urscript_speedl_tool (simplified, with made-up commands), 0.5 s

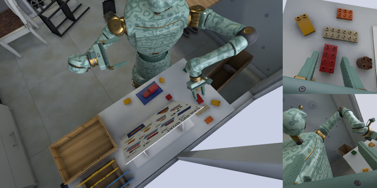R -135 587 458, 92 11 37, 33 27 -90, 110. L 296 893 339, 29 81 -52, -88 1 -47, 46. Base. Camera 942, -6 93 37, 100 7 0

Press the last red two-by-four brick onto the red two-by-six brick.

right: speedl(in_tool([0.000, 0.000, 0.000, 0.00, 0.00, 0.00]), a=5)
right: rq_move(0)
left: speedl(in_tool([-0.023, 0.001, 0.032, 0.00, 0.00, 0.00]), a=5)
left: rq_move(149)
set_base([0.000, 0.000, 0.000])
